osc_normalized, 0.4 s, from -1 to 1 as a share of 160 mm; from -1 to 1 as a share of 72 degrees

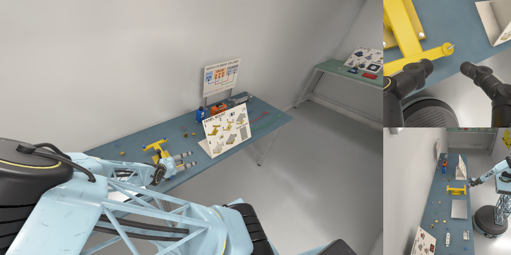R 522 61 170, 50 -48 -72, -28 -88 39, 38, tips 0 -32 176, 30 119 162, 0 29 178, -30 122 159. Base. Camera 16 171 928, 68 -30 -67, -40 -92 0

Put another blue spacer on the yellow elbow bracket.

[-0.145, 0.206, -0.176, -0.025, -0.242, -0.055, 0.50, 0.000, 0.000, 0.000, 0.000, -0.014, 0.011, 0.000, 0.000, 0.000, 0.000, 0.000, 0.000, 0.000, 0.000, 0.000]
